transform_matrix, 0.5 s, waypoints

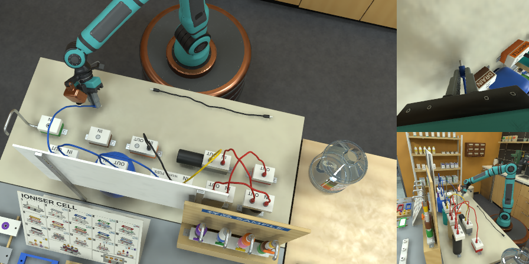R 625 -175 813, 41 47 -78, -11 88 47, 13. Base. Camera 1116 418 2494, -32 -10 -94, -43 90 5
matrix: -0.903 -0.114 0.414 0.625 0.104 0.878 0.468 -0.175 -0.417 0.466 -0.781 0.813; gripper: 0.013
base: 0.000 0.000 0.000

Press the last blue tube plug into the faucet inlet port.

matrix: -0.596 -0.222 0.772 0.751 -0.044 0.969 0.245 -0.263 -0.802 0.112 -0.587 0.897; gripper: 0.000
